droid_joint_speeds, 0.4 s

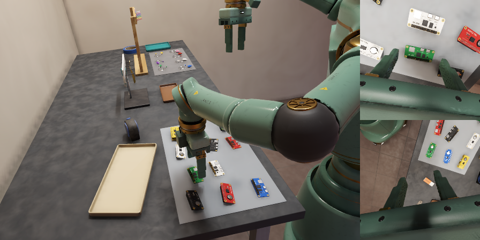R joints 127 8 -90 88 -94 103 -111, 449 56 262, -6 17 -98, 36 92 14, 52. L joints 105 77 -102 111 116 -96 -73, 449 403 44, 0 0 -100, -69 73 0, 79. Torso joints 230. Camera 196 895 537, 43 -73 -53, -89 -45 -9

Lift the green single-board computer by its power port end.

[-0.25, 0.28, 0.12, 0.22, -0.04, -0.32, 0.73, 0.53, -0.15, -0.04, -0.02, -0.09, -0.15, 0.20, -0.08, 0.28, 0.000]
